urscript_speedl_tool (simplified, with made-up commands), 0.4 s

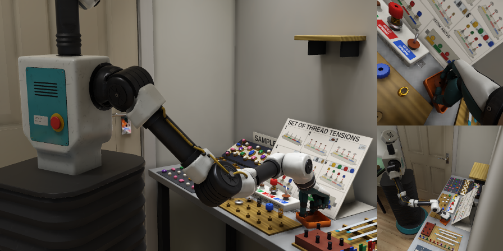R 385 601 1437, 0 100 0, 71 0 71, 14, tips 17 25 106, 17 65 108, 7 43 70, -10 41 62, -22 40 56. Base. Camera 617, 0 20 98, 100 1 0

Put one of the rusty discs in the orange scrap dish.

speedl(in_tool([0.000, 0.000, 0.000, 0.00, 0.00, 0.00]), a=5)
rq_move(197)
set_thumb([-0.001, -0.016, 0.002])
set_index([-0.003, 0.021, 0.002])
set_middle([0.000, 0.000, 0.000])
set_ring([0.000, 0.000, 0.000])
set_little([0.000, 0.000, 0.000])
set_base([0.000, 0.000, 0.000])
